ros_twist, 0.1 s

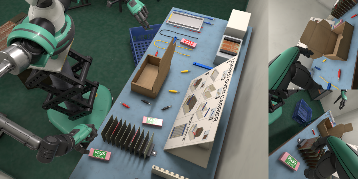R 348 -538 140, 37 -2 -93, 9 100 1, 56, tips 15 11 124, 24 82 125, 6 82 125, -10 40 66, -21 39 59. L 488 134 181, 52 -15 -84, -39 83 -39, 96, tips 15 12 123, 23 -106 124, 6 -106 125, -10 -40 66, -21 -39 60. Base. Camera 583 -831 961, -9 56 -82, 99 12 -3

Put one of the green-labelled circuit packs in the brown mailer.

right_twist: {linear: {x: 0.064, y: -0.003, z: -0.094}, angular: {x: 0.00, y: 0.00, z: 0.00}}
right_gripper: {position: 0.056}
right_thumb: {thumb_x: 0.000, thumb_y: 0.000, thumb_z: 0.000}
right_index: {index_x: 0.000, index_y: 0.000, index_z: 0.000}
right_middle: {middle_x: 0.000, middle_y: 0.000, middle_z: 0.000}
right_ring: {ring_x: 0.000, ring_y: 0.000, ring_z: 0.000}
right_little: {little_x: 0.000, little_y: 0.000, little_z: 0.000}
left_twist: {linear: {x: 0.000, y: 0.000, z: 0.000}, angular: {x: 0.00, y: 0.00, z: 0.00}}
left_gripper: {position: 0.096}
left_thumb: {thumb_x: 0.000, thumb_y: 0.000, thumb_z: 0.000}
left_index: {index_x: 0.000, index_y: 0.000, index_z: 0.000}
left_middle: {middle_x: 0.000, middle_y: 0.000, middle_z: 0.000}
left_ring: {ring_x: 0.000, ring_y: 0.000, ring_z: 0.000}
left_little: {little_x: 0.000, little_y: 0.000, little_z: 0.000}
cmd_vel: {linear: {x: 0.000, y: 0.000}, angular: {z: 0.00}}
